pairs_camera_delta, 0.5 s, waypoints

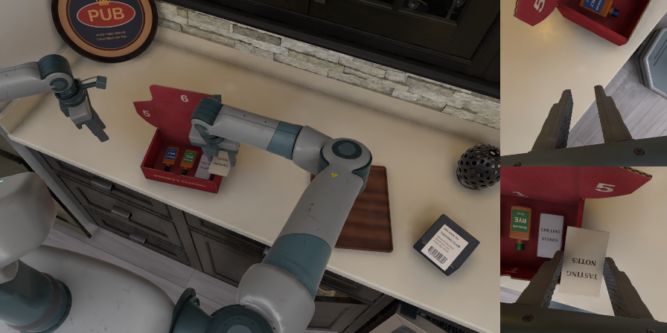R -83 -21 1209, 6 38 92, 97 20 -14, 57. L -434 -101 1203, 10 46 88, 37 80 -46, 33. Base. Camera 1151, -1 -52 -85

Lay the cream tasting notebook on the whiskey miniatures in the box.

R: position x=-146 y=-38 z=+55 rotation rx=+0.5 ry=-0.7 rz=-0.3 grip=-4 | L: position x=+0 y=+0 z=+0 | base forward=+0 left=+0 turn_left=+0.0
